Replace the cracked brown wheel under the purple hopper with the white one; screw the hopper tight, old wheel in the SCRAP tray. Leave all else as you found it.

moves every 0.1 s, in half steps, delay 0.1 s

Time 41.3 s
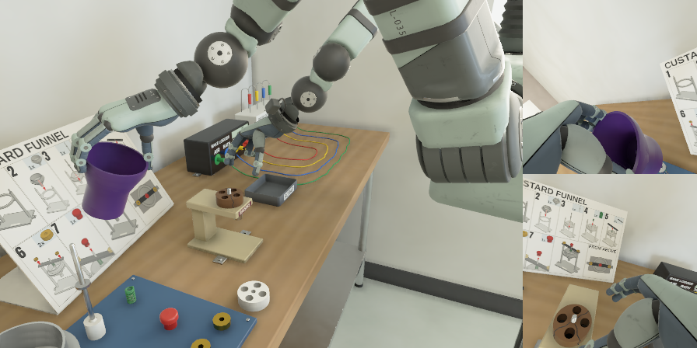C524 R489576427465587466430500571072t513497605i520581606m505582605r491534556e569486447 L449545366458591506579533552079t511508604i517416605m503417606r490418602e524473336

Lt501475503m501508500r501505501
L504496502
L506496504
L506496504
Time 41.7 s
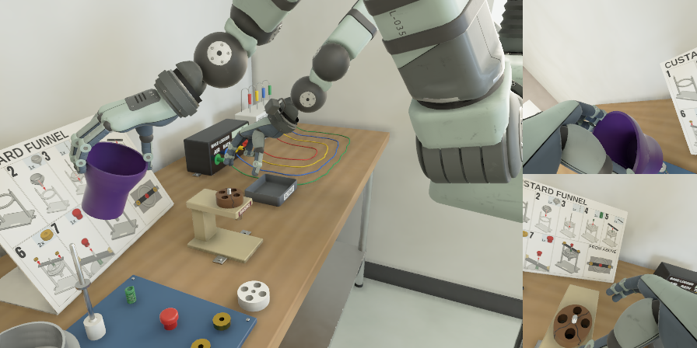C524 R489576427465587466430500571072t513497605i520581606m505582605r491534556e569486447 L449545366458591506579533552079t512508604i517416605m503417606r490418603e524473336

hold
hold
R500506498t500501500m500499500
R496514494i500501500e484522507
R487526489t500506501i500498500m500497500r500500499e473538514
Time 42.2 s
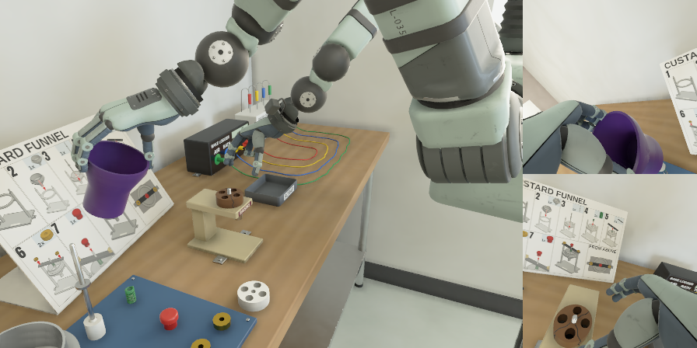C524 R489576427465587466430500571071t513497605i520581606m505582605r491534556e569487447 L450545366458591506579533552079t512508604i517416605m503417606r490418603e524473336

R483536485t500501500i500500499m500499500r501500500e467548512
R483542483i500501500m500499500r501500500e464552508
R483540485t500508500i500497501m500495500r500500499e468552506
R487532487t500499499i500498500m500499500r499500500e474544506
